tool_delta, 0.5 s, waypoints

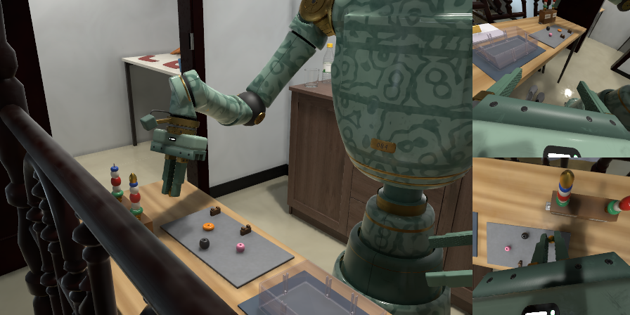R -140 384 798, -18 94 -30, -85 0 52, 14. L 335 422 599, -84 37 39, 43 2 90, 110. Base. Camera 497, 0 36 93, 100 1 0

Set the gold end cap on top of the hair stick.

R526587439497500509487 L500500499500500501500 B500500500
